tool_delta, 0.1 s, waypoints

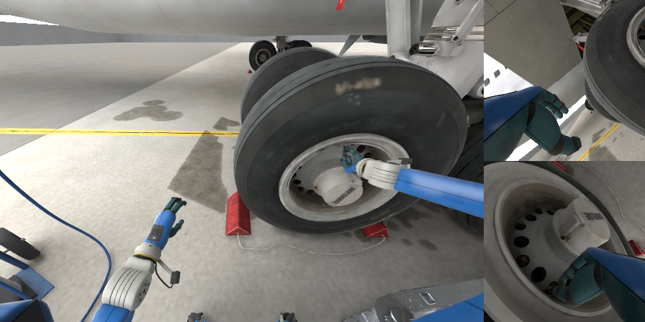R 428 369 551, 1 -21 98, 2 98 21, 2, tips 17 35 124, 16 58 125, 6 45 63. L -207 476 331, 13 58 81, -9 82 -57, 49, tips 15 -15 124, 21 -79 125, 4 -80 125. Base. Head 0 37. Camera 1059, 0 61 80, 100 0 0

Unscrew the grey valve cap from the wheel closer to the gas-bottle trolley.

R500500499500501502498t500506498i501494498m500500500 L499501500499500500501t500500500i500500500m500500500 B500500501 E503500
